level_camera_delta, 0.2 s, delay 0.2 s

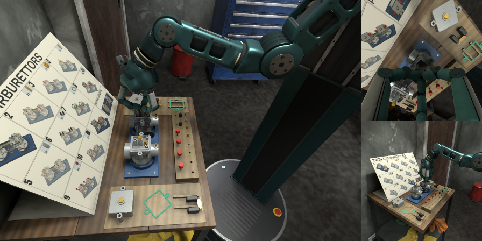R -86 411 441, -1 100 0, 97 1 25, 7, tips 0 -12 136, 10 6 136, -10 6 136. Base. Camera 520, 5 72 69, 100 -8 0

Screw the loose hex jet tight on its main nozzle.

R500502500500500500511t500495500i505503501m495503500 B500500500
